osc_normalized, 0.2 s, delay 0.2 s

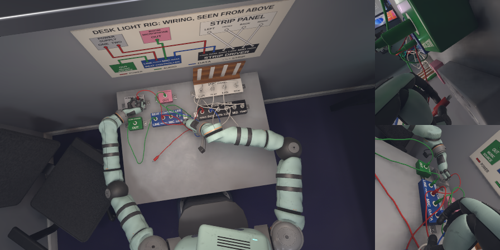R 556 34 91, 0 0 -100, 70 71 0, 11, tips 14 22 90, 15 56 92, 6 36 62. L 747 267 59, 93 -24 -29, 26 96 4, 3, tips 16 -27 91, 16 -47 92, 5 -38 52. Base. Camera 393 59 1150, 17 -1 -99, -14 -99 -2

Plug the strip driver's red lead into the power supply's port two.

[0.000, 0.000, 0.000, 0.000, 0.000, 0.000, 0.71, 0.000, 0.000, 0.000, 0.000, 0.000, 0.000, 0.000, 0.000, 0.000, 0.003, 0.000, -0.024, 0.000, 0.000, 0.000, 1.00, -0.001, 0.012, 0.003, -0.002, -0.006, 0.004, 0.000, 0.000, 0.000, 0.000, 0.000, 0.000]
